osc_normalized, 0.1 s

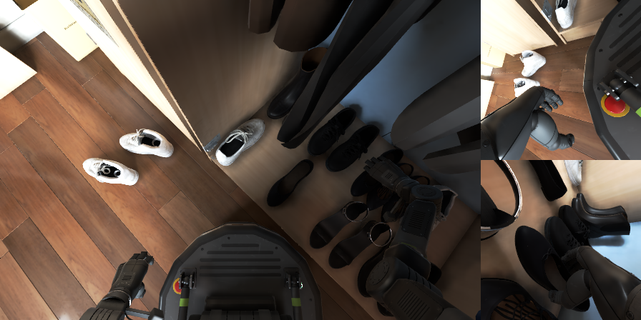R 450 -527 79, 27 -43 -86, 69 71 -14, 48, tips 16 15 124, 21 79 125, 4 77 125, -12 75 121, -28 75 109. L 113 287 170, -33 12 -94, -94 1 33, 63, tips 15 -8 124, 21 -86 125, 4 -86 125, -13 -86 122, -27 -88 110. Base. Head 0 46. Camera 313 -1 868, 23 0 -97, 0 -100 0

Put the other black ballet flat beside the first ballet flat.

[-0.006, 0.007, 0.126, 0.000, 0.000, 0.000, 0.30, 0.000, 0.000, 0.000, 0.000, 0.000, 0.000, 0.000, 0.000, 0.000, 0.000, 0.000, 0.000, 0.000, 0.000, 0.000, 0.000, 0.000, 0.000, 0.000, 0.000, 0.000, -0.32, 0.000, 0.000, 0.000, 0.000, 0.000, 0.000, 0.000, 0.000, 0.000, 0.000, 0.000, 0.000, 0.000, 0.000, 0.000, 0.000, 0.000, 0.000, 0.000, 0.000]
